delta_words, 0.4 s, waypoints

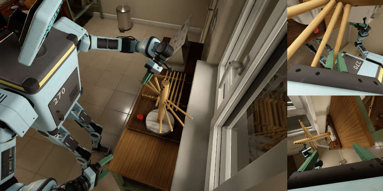R -171 857 267, 63 37 68, -25 93 -28, 110. L -2 721 668, -54 65 -54, -44 -76 -47, 11. Base. Camera 1815, -1 78 62, 100 1 0

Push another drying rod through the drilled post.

R right 0 L right 5 near 5 tipaway 0 close 11 B500500500
